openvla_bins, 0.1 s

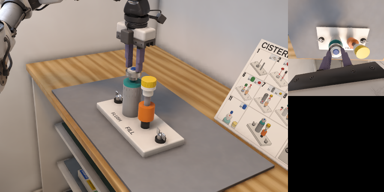R -30 -91 1012, -6 88 47, 73 36 -58, 31. Base. Camera 595, 7 -88 -47

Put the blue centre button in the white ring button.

128 125 126 128 128 128 71 128 128 128
